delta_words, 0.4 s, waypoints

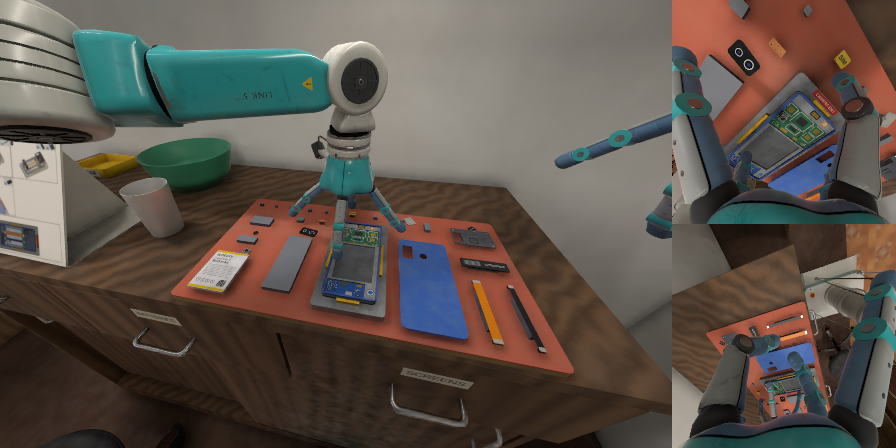R 275 105 144, -1 100 1, -97 0 -26, 16, tips 0 -15 123, 96 0 109, 0 15 123, -96 0 109. L 17 236 311, 0 100 0, 21 0 98, 126, tips 0 69 123, 96 0 108, 0 -70 123, -93 0 112. Base. Camera 291, 0 60 80, 100 0 0

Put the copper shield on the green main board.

R close 1t500500500i501500500m500500500r499500500 L left 4 up 5 away 4 cw 7 close 34t500485500i499500501m500520500r497500497
